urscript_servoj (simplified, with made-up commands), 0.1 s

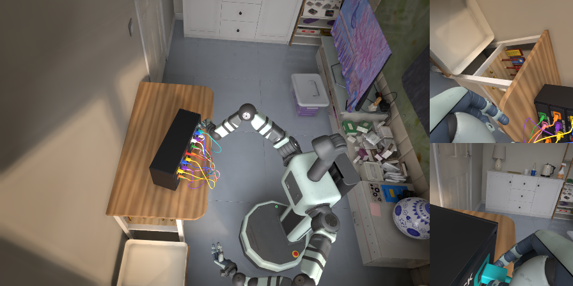R joints 133 36 -3 96 59 15 94, 451 -604 186, 53 -41 -74, -59 -81 2, 4, tips 7 30 102, 12 55 106, 6 38 53, -8 36 46. L joints 100 49 40 86 -22 -34 54, 556 136 187, -1 -98 18, -50 16 85, 15, tips 12 -20 105, 13 -59 106, 6 -37 62, -8 -34 55. Torso joints 713. Base. Camera 733 459 1658, -19 -52 -83, -96 26 5
right: servoj([2.3151, 0.6363, -0.0460, 1.6744, 1.0379, 0.2631, 1.6329])
right: rq_move(244)
right: set_thumb([0.007, 0.030, 0.102])
right: set_index([0.012, 0.055, 0.106])
right: set_middle([0.006, 0.038, 0.053])
right: set_ring([-0.008, 0.036, 0.046])
left: servoj([1.7458, 0.8475, 0.6985, 1.5032, -0.3797, -0.6016, 0.9486])
left: rq_move(207)
left: set_thumb([0.012, -0.020, 0.105])
left: set_index([0.013, -0.059, 0.106])
left: set_middle([0.006, -0.037, 0.062])
left: set_ring([-0.008, -0.034, 0.055])
set_torso([0.713])
set_base([0.000, 0.000, 0.0000])

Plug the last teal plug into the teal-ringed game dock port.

right: servoj([2.3077, 0.6266, -0.0360, 1.6547, 1.0322, 0.2571, 1.6251])
right: rq_move(255)
right: set_thumb([0.018, 0.062, 0.085])
right: set_index([0.021, 0.016, 0.083])
right: set_middle([0.006, 0.038, 0.052])
right: set_ring([-0.009, 0.036, 0.046])
left: servoj([1.7425, 0.8447, 0.7006, 1.4973, -0.3804, -0.6038, 0.9511])
left: rq_move(206)
left: set_middle([0.006, -0.037, 0.063])
left: set_ring([-0.008, -0.034, 0.056])
set_base([0.000, 0.000, -0.0006])
